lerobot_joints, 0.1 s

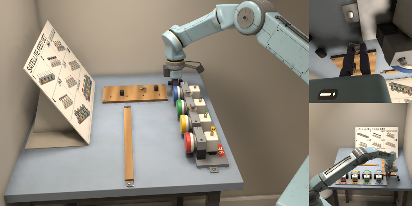R joints 18 63 13 61 -31 72 -71, 708 -125 26, -4 5 -100, -71 70 7, 13. Torso joints 512. Base. Camera -3 929 692, 53 -69 -49, -80 -61 -1
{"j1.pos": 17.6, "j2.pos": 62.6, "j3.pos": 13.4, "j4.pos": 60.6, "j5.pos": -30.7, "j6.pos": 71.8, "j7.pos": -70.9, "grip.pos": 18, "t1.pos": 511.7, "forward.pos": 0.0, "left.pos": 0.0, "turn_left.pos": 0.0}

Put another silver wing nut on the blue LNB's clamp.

{"j1.pos": 17.0, "j2.pos": 59.1, "j3.pos": 14.0, "j4.pos": 60.7, "j5.pos": -32.7, "j6.pos": 76.2, "j7.pos": -76.3, "grip.pos": 0, "t1.pos": 511.7, "forward.pos": -0.1, "left.pos": 0.1, "turn_left.pos": 0.0}
